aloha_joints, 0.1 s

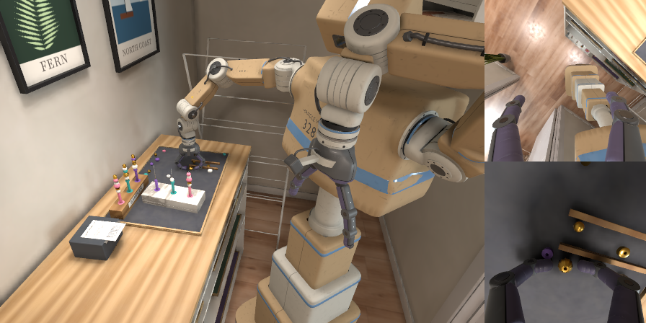R joints 76 66 -128 68 -40 11 -58, 289 -589 8, 0 0 -100, -92 39 1, 34, tips 0 -25 130, 0 25 131. L joints 145 29 -112 107 -84 46 -109, 334 237 441, 0 0 -100, 0 -100 0, 126, tips 0 75 146, 0 -74 147. Torso joints 654. Base. Camera 662 516 806, -42 -72 -54, -87 49 4
[2.527, 0.501, -1.962, 1.867, -1.463, 0.811, -1.899, 1.00, 0.000, 0.075, 0.146, 0.000, -0.074, 0.147, 1.329, 1.156, -2.231, 1.189, -0.700, 0.199, -1.014, 0.27, 0.000, -0.025, 0.130, 0.000, 0.025, 0.131, 0.654, 0.000, 0.000, 0.000]

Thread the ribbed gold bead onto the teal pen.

[2.527, 0.501, -1.962, 1.866, -1.463, 0.812, -1.899, 1.00, 0.000, 0.075, 0.146, 0.000, -0.074, 0.147, 1.319, 1.151, -2.230, 1.182, -0.691, 0.199, -1.011, 0.27, 0.000, -0.025, 0.130, 0.000, 0.025, 0.131, 0.654, 0.000, 0.000, 0.000]
